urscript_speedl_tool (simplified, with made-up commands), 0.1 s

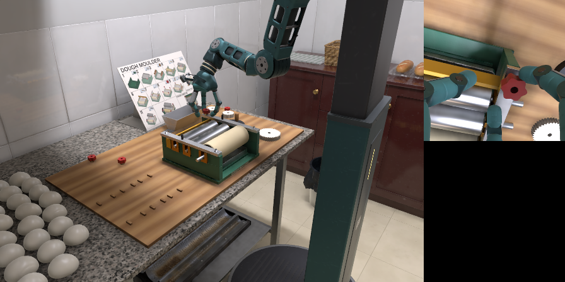R -33 496 1262, -2 100 1, 81 1 59, 52, tips 0 -32 152, 35 20 154, -27 16 152. Base. Camera 644, -1 44 90, 100 1 0

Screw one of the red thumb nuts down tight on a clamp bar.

speedl(in_tool([0.073, 0.103, 0.003, -0.02, 0.02, -0.15]), a=5)
rq_move(175)
set_thumb([0.000, 0.000, 0.000])
set_index([-0.010, -0.010, -0.003])
set_middle([0.000, 0.000, 0.000])
set_base([0.000, 0.000, -0.01])
